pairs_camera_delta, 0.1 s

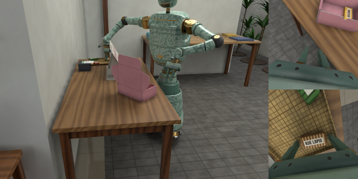R -302 -342 2354, -1 92 39, -5 -39 92, 101. L 264 -86 1615, -35 94 -3, -74 -26 61, 32. Base. Camera 641, 1 -92 -40

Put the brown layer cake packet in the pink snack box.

R: position x=+1 y=-1 z=+1 rotation rx=+0.0 ry=+0.0 rz=+0.1 grip=-26 | L: position x=+0 y=+0 z=+0 rotation rx=+0.0 ry=+0.0 rz=+0.0 | base forward=+0 left=+0 turn_left=+0.0
